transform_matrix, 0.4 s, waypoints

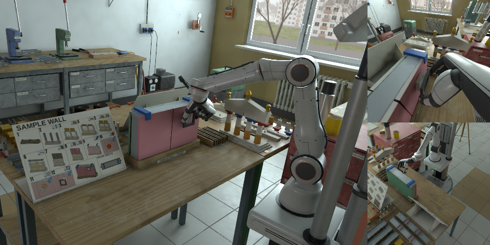R 669 -65 207, 50 -5 -87, -10 -100 0, 51, tips 21 17 176, 22 115 178, 9 64 89, -14 60 79, -31 60 72. Base. Camera -182 1142 759, 55 -75 -36, -78 -62 9
matrix: 0.862 -0.100 0.497 0.669 -0.085 -0.995 -0.053 -0.065 0.500 0.003 -0.866 0.207; gripper: 0.051; thumb: 0.021 0.017 0.176; index: 0.022 0.115 0.178; middle: 0.009 0.064 0.089; ring: -0.014 0.060 0.079; little: -0.031 0.060 0.072
base: 0.000 0.000 0.000

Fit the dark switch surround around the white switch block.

matrix: 0.866 -0.104 0.489 0.671 -0.096 -0.995 -0.041 -0.066 0.491 -0.011 -0.871 0.207; gripper: 0.036; thumb: 0.023 0.029 0.175; index: 0.023 0.104 0.177; ring: -0.015 0.060 0.079
